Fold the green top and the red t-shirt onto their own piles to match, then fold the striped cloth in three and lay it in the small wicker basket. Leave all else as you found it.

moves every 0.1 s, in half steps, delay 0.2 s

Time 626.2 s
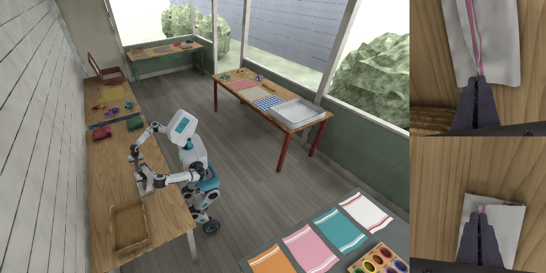C539 R324858569485598489587518546002e372783641 L356859516483598493587519546003e415772466

R489512493 L491510494
hold
hold
hold
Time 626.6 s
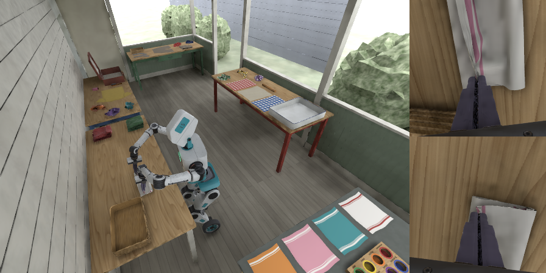C539 R321861568483598488586521546002e371785640 L353862514481598492587520546003e415774467

R498500501
hold
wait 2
R504502502 L504502502
R509506506 L509504504
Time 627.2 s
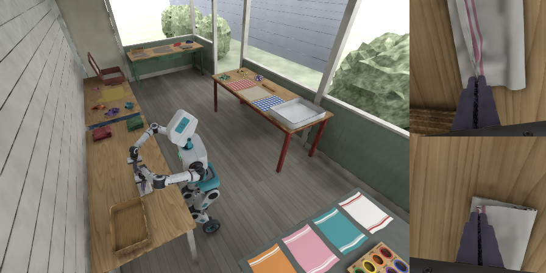C539 R321861568483598488586521546002e371785640 L353862514481598492587520546003e415774467

R511508507 L510506505e502492503
R509508506 L509506504
R504508502 L507508503498500501500
R500508500501500502500 L502510499
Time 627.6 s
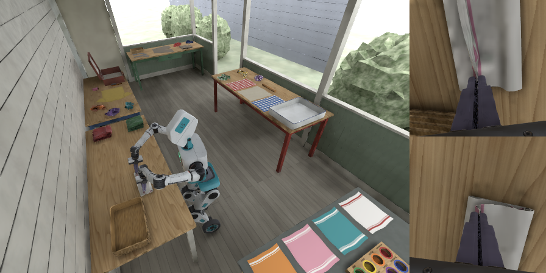C539 R323862569483598488586521546002e372785641 L355863515481598492587521546003e415773467

R497512499 L499510498
R497512499 L499510498501500502500
R497510499499500503500 L500510500499500503500
R497510499 L500510500
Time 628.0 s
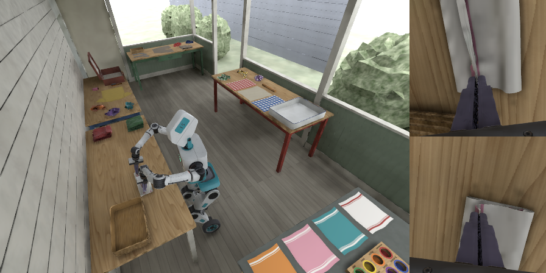C539 R323865569482598488586521546002e371786641 L355865515480598492586522546003e415773467

hold
hold
hold
R504494502501500497500 L504492502501500497500
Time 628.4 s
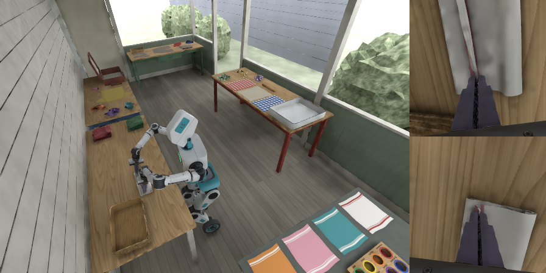C539 R323866568481597488586522546002e372787641 L355866515479597491586522546003e414774467

R508486505501500494500 L508486505501500494500
R508482505503500493500 L509484504503500493500
R510482505506500494500 L513482506503500493500
R523474511506500494500 L522476510503500493500
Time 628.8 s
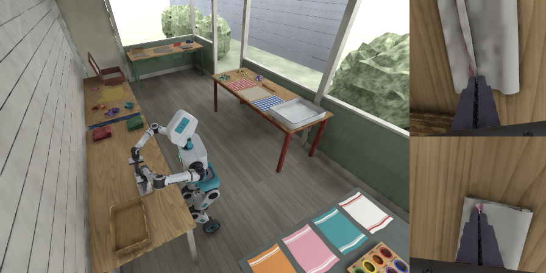C539 R324864569484598489587519546002e372786641 L356864516482598493587519546003e415773467

R537462522505500492500 L531470516505500492500
R545456527504500491500 L537466517505500492500
R543458525505500492500 L536466520504500491500
R542466523505500492500e513476520 L538472519504500491500e507480500
